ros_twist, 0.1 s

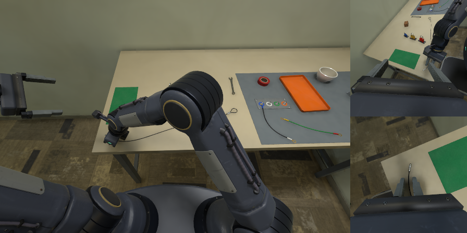R 363 285 15, 11 43 -90, 97 -25 0, 20. L 386 409 261, 50 -63 -59, -86 -41 -30, 110. Camera 44 5 650, 58 2 -82, 3 -100 0

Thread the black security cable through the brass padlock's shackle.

right_twist: {linear: {x: 0.005, y: 0.006, z: 0.001}, angular: {x: 0.03, y: -0.03, z: -0.02}}
right_gripper: {position: 0.000}
left_twist: {linear: {x: 0.000, y: 0.000, z: 0.000}, angular: {x: 0.00, y: 0.00, z: 0.00}}
left_gripper: {position: 0.110}
